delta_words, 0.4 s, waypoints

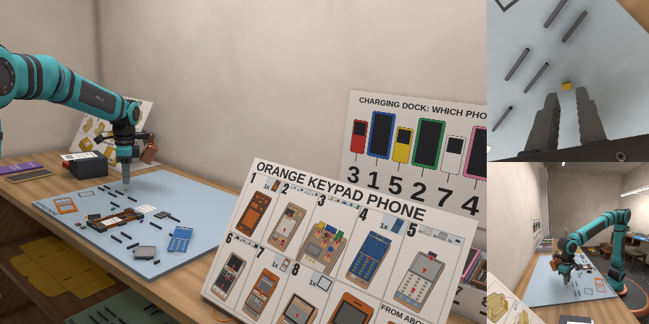R -368 444 1243, 0 100 0, -20 0 98, 19. Base. Camera 496, 1 28 96, 100 -5 0

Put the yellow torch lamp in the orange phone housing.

R left 1 down 23 B500500500
